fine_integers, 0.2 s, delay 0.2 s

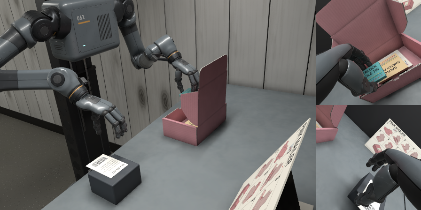R 484 -290 157, 15 5 -99, 94 30 15, 78, tips 17 -1 124, 28 94 125, 6 94 125, -17 94 121. L 493 140 138, 12 -7 -99, -99 -3 -12, 40, tips 17 -20 123, 26 -76 125, 6 -77 124, -15 -76 121. Base. Camera 1158 -808 627, -60 68 -43, 77 63 -8
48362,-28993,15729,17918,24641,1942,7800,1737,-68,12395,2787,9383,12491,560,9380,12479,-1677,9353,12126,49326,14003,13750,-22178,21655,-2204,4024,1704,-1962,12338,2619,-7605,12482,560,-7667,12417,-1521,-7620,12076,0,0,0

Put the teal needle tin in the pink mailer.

48349,-28982,15737,17918,24644,1952,7872,1729,-67,12393,2822,9397,12490,560,9398,12480,-1688,9370,12126,49714,12712,13909,-22086,21685,-2315,2568,1797,-3427,12041,2526,-6671,12352,560,-7318,12345,-1527,-7392,12014,-1,1,4
